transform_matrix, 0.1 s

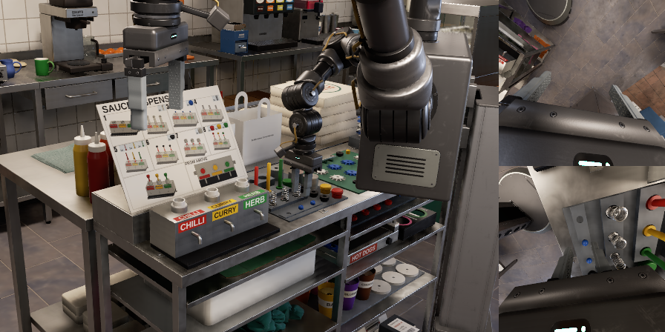R 346 -377 71, 0 0 -100, 87 -49 0, 35. L 386 499 524, 0 0 -100, 0 100 0, 110. Base. Camera 23 1252 746, 27 -90 -34, -95 -30 3
right matrix: 0.485 0.874 0.002 0.346 0.874 -0.485 0.004 -0.377 0.004 0.000 -1.000 0.071; gripper: 0.035
left matrix: -1.000 0.001 0.001 0.386 0.001 1.000 0.000 0.499 -0.001 0.000 -1.000 0.524; gripper: 0.110
base: 0.000 0.000 0.000

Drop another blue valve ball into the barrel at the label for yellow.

right matrix: 0.485 0.875 0.003 0.345 0.875 -0.485 0.000 -0.389 0.002 0.003 -1.000 0.051; gripper: 0.036
left matrix: -1.000 0.001 0.000 0.387 0.001 1.000 0.000 0.501 0.000 0.000 -1.000 0.523
